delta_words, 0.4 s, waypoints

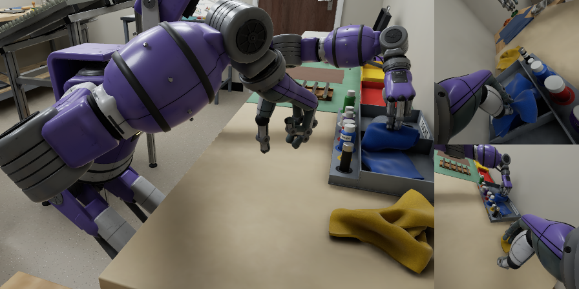R 106 261 535, -4 100 8, 90 0 44, 40, tips 15 19 125, 24 74 125, 6 74 125, -10 40 66. L 455 362 841, 13 99 -11, 25 7 97, 2, tips 13 -33 125, 23 -49 125, 6 -51 126, -10 -43 55. Base. Camera 455, 0 45 89, 100 0 0

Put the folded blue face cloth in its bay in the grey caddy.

R open 1t500500500i500500500m500501500r500500500 L left 10 down 15 near 33 tipaway 8 ccw 6 tipleft 1 close 2t505467487i496515494m499515491r500500500
